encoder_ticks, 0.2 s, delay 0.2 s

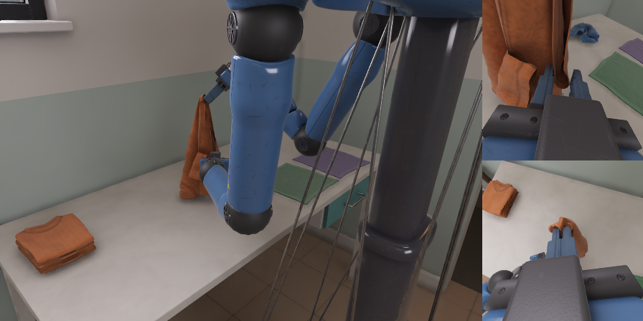R joints -3 18 128 19 -103 -15, 572 -120 1202, 61 35 -71, 49 -87 -1, 3. L joints -29 2 85 58 -22 -61, 540 -124 978, 64 -72 -26, -75 -66 0, 28. Torso joints 790. Base. Camera -286 674 1484, 61 -68 -40, -74 -67 2
2016,2250,3501,2268,874,1879,3,1714,2069,3010,2703,1796,1357,28,790,0,0,2048

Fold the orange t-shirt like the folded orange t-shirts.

2017,2250,3501,2269,874,1878,0,1715,2069,3009,2706,1796,1354,20,790,0,0,2048
